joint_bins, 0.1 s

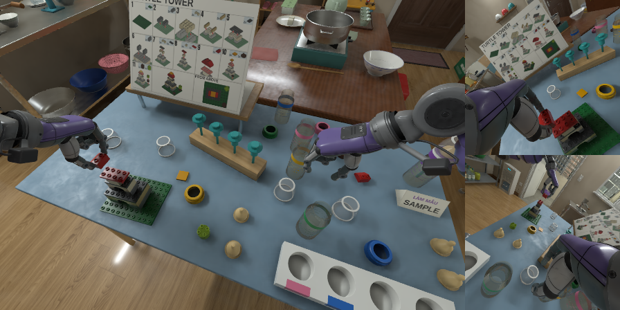R joints 56 66 -35 119 90 -66 -32, 412 -199 928, 0 0 -100, 34 94 0, 26, tips 16 19 124, 15 75 125, 7 43 74, -10 40 66. L joints 29 48 9 123 55 -83 3, 446 309 939, 1 0 -100, -95 32 0, 16, tips 15 -24 124, 15 -65 125, 7 -45 63, -10 -43 56. Torso joints 438. Base. Head 0 52. Camera 158 0 1314, 62 0 -79, 0 -100 0

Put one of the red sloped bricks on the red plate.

128 128 128 128 128 128 128 69 128 128 128 128 128 128 128 128 128 128 128 128 126 127 128 128 125 130 129 1 128 128 128 128 128 128 128 128 128 128 128 128 128 128 128 128 128 128
